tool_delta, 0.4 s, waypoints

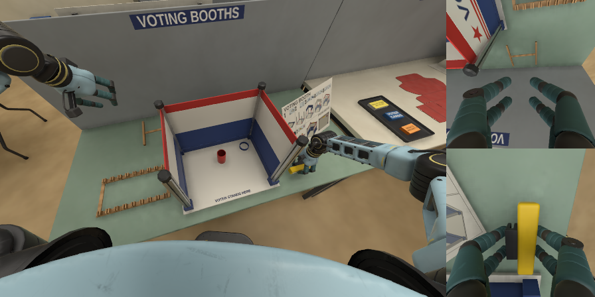R 389 679 345, 1 100 1, 29 0 -96, 37, tips 18 -26 130, 19 28 131, -19 27 131, -19 -27 131. L -368 298 388, -4 85 52, -99 5 -16, 28, tips 18 22 131, 19 -22 132, -19 -22 131, -19 22 131. Base. Camera 730, 0 83 56, 100 0 0

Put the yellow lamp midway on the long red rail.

R500461324501493504485t500526489i500457478m500457477r500542478 L500500500500500500499t500501500i500500500m500500500r500500500 B500500500
